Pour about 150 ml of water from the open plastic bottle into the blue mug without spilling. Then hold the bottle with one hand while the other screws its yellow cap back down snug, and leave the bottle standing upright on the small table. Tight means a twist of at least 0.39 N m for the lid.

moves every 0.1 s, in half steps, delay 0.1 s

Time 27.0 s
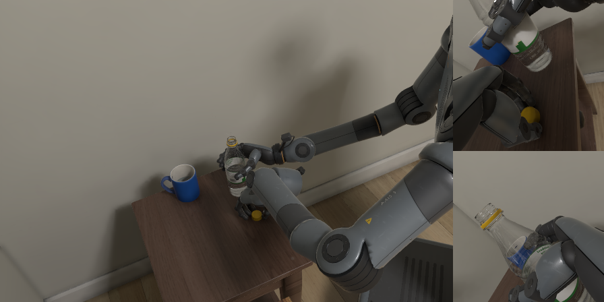C541 R473716478421518442441500581061t517506624i527584625m506584624r484583621e610693501 L491741454500600501583500444027t517474624i525432625m506429625r486432621e530661357

Rt500503500i500495500m500495500r500495500 Lt500501500m500501500r500505500
Rt499503500i500495500m500495500r500499500 Lt500495499i500503499m500502499r500504500
Rt499503500i500495500m500495500r500501500 Lt501483495i499508497m500505498
Rt500504500i500495500m500495500 Lt503472490i499514495m500508497
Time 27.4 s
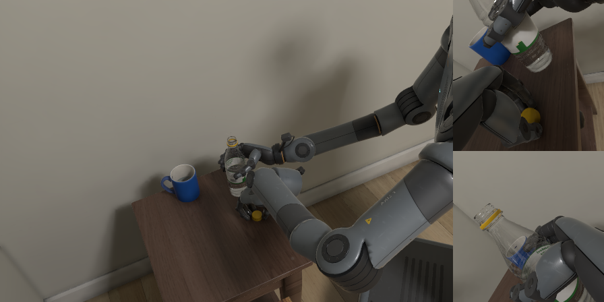C541 R473716478421518442441500581052t517509624i526578625m506578625r484581621e610693501 L491741454500600501583500444024t517473623i525435625m506431624r486437621e530661357

Ri500495500m500495500 Lt503470489i499515495m500509497
Rt500504500i500501500m500495500 Lt503475491r500501500
Rt500499500m500495500 Lt504474491i499515495m500511497
Rt500505500i500497500m500499500r500499500 Lt504473490i499516494r500501500
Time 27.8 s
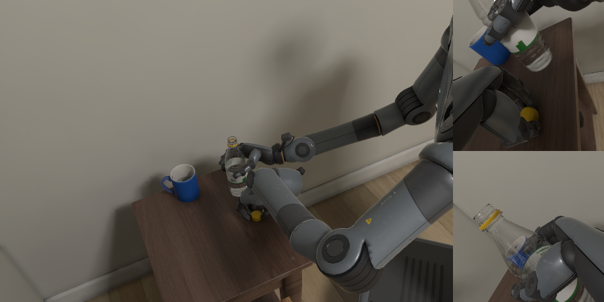C541 R473716478421518442441500581047t517512624i526577625m506574625r484582621e610693501 L491741453500600501583500444021t516471623i525436624m506430625r486438621e530661357

Rt501517498i499489499m500496499r500498500
Rt502529494i499483496m500493497r500496500
Rt502530493i499483496m500491497r500495499
Rt502528493i498481496m500488497
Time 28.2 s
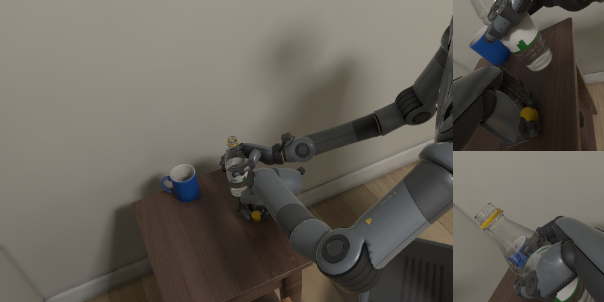C541 R473716478421518442441500581034t517521622i526571623m506572624r485579621e610693501 L491741453500600500583500444021t516471623i525436624m506430625r486438621e531661357

Rm500488497r500495499
Rt503523494 L498500500
Rt503524494r500496500 L498488500500494500500
L500472500500486500500t504476491i499512496
